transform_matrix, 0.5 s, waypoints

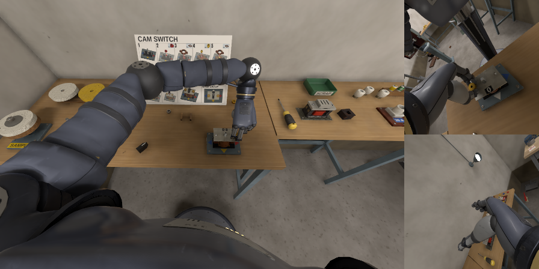R 358 -444 1327, 90 43 -4, 43 -90 0, 96, tips 15 -12 123, 21 106 124, 4 106 125, -13 107 122, -28 104 102. L 453 -29 941, 0 -1 -100, 99 17 0, 13, tips 17 -35 123, 23 -62 124, 6 -63 125, -11 -43 56, -22 -42 51. Head 14 56. Camera 120 17 1394, 54 13 -83, 24 -97 0
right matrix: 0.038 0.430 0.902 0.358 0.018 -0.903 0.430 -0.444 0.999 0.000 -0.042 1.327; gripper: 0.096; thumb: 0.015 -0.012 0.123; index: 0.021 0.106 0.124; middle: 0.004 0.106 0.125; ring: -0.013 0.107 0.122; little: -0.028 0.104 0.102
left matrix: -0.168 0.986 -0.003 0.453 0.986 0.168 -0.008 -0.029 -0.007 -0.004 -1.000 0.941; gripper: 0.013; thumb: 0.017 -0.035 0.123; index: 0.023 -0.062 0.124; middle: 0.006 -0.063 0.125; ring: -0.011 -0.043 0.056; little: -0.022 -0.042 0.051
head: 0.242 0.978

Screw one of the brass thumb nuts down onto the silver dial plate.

right matrix: 0.037 0.430 0.902 0.358 0.018 -0.903 0.430 -0.444 0.999 0.000 -0.042 1.327
left matrix: 0.380 0.925 0.000 0.453 0.925 -0.380 0.003 -0.031 0.003 -0.001 -1.000 0.942; gripper: 0.000; thumb: 0.015 -0.057 0.114; index: 0.022 -0.053 0.121; middle: 0.006 -0.050 0.119; little: -0.021 -0.041 0.052
head: 0.240 0.978
